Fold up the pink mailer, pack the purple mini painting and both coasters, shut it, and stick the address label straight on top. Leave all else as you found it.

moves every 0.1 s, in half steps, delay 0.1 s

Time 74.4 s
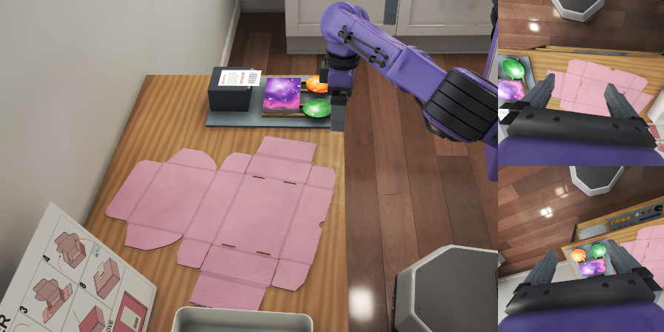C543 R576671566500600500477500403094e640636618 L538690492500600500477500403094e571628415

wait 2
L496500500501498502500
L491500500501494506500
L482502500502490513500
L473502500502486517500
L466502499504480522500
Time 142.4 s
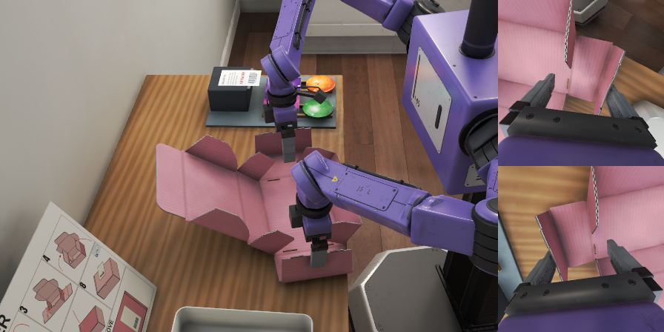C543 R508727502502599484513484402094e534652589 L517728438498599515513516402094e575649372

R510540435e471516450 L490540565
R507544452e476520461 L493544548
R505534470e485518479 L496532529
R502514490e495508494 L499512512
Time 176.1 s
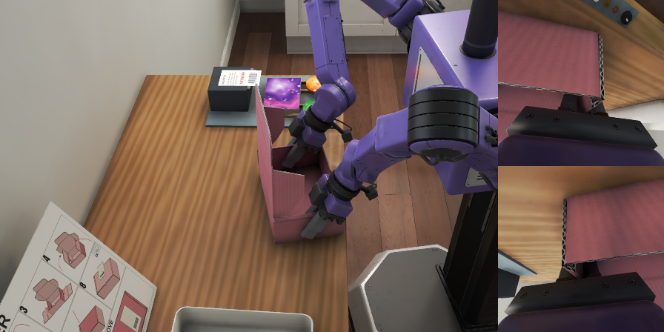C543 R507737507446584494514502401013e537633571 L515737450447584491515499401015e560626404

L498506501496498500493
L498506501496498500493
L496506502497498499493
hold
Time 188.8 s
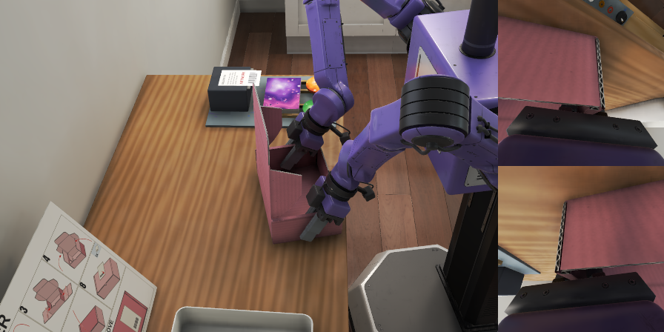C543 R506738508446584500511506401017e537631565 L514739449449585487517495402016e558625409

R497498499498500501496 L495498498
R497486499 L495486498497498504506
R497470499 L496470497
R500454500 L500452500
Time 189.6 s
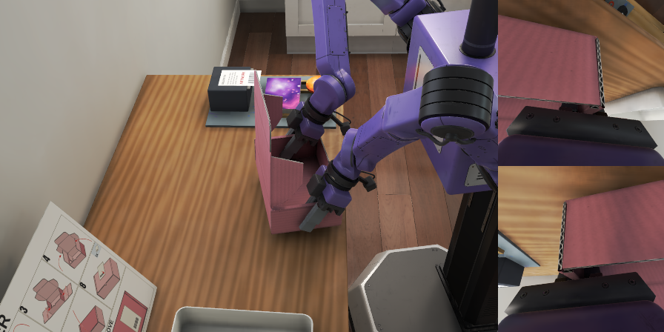C543 R506730507445583497512505401016e542626569 L514731449447584487517495402016e564620407

R498500501502502499506 L497500499498498501500
R500500500
hold
hold
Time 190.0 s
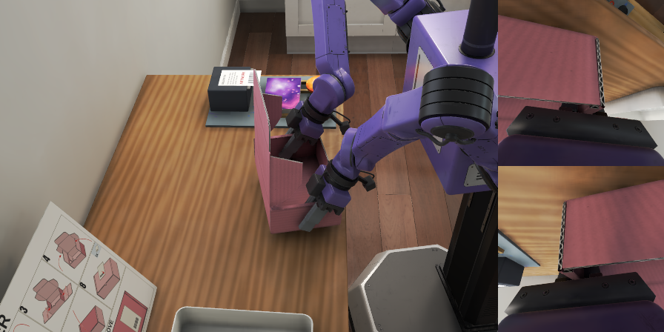C543 R505730507445583497512504401015e542626570 L514731449447584487517495402016e565620407

hold
B500500497
B500500485
B500500466
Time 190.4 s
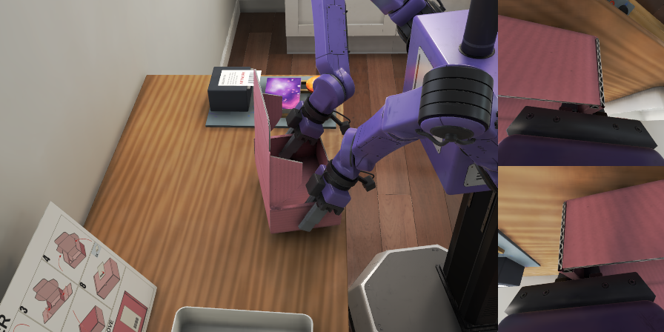C543 R506730510445584499509505401015e543626571 L513731452447584488514495401016e563620408

R500500504 B500500450
B500500443
L499498503 B500500448
R503500501504502498500 B500500462
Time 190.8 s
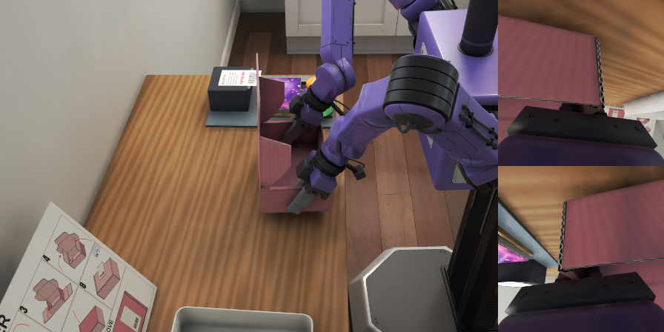C543 R509730527445584507494504400015e555626581 L507731469446584496499495400016e551620417

B500500483
R501500497 L500500496
L500500496496496502500
hold
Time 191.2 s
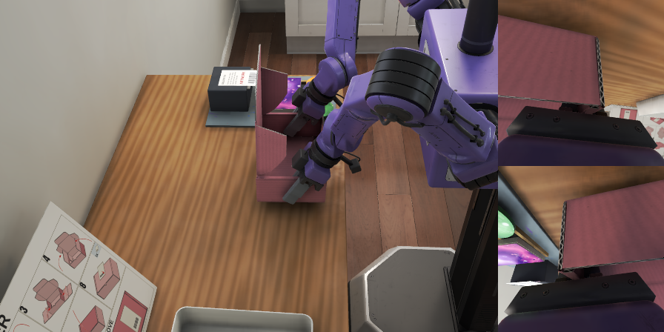C543 R510730529446584508492505400015e557626583 L507731470446584497498495400016e549620419

hold
hold
R502500499
hold
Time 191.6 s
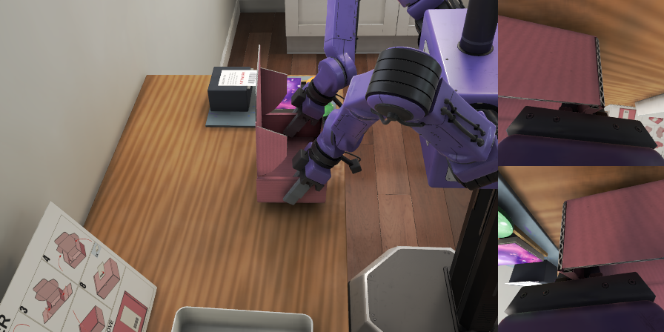C543 R510730529446584508493505400015e557626583 L507731470446584497498495400016e549620419

hold
hold
hold
R496504464504504498500 L488502463496498500500
R488506428504508498500 L477506427496500496500
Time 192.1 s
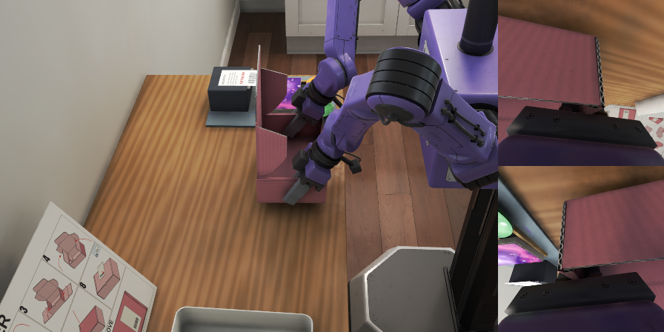C543 R510730528446584508493505400015e557626582 L507731470446584497498495400016e549620418

R483510394e457510392 L468510395496502496500
R481512382503508501500e459520386 L466514383497502495500
R481522386503508501500 L468522386498502501500
R481532400 L471532401498502505500e526548409
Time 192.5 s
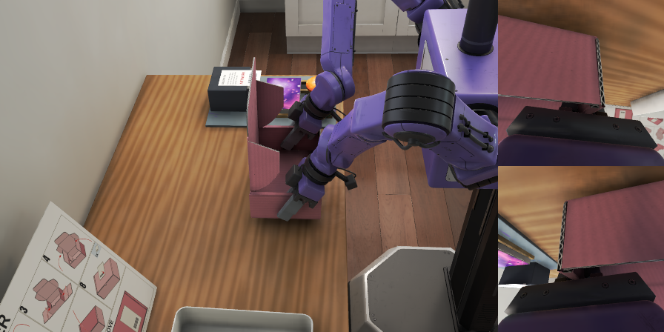C543 R506732510447584511488506401016e550629565 L501733452447585499494495400016e555624401

R486540431 L479540432e504546436
R492540462 L488542462e486540462
R497530486 L496530484e479524490
Le485510501
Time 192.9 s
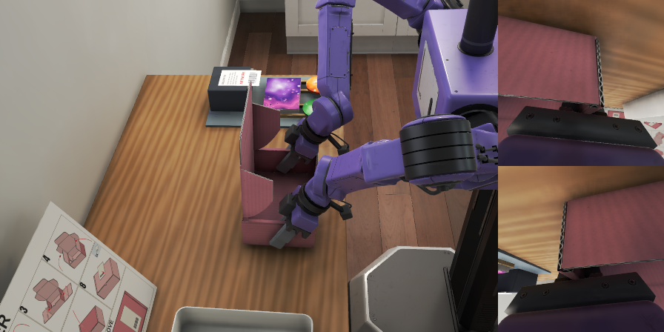C543 R504738502447584512487506401016e546634555 L498738443446584500492496400016e555631393

L502508499
hold
hold
R499504503502502504513 L497504499500498504512
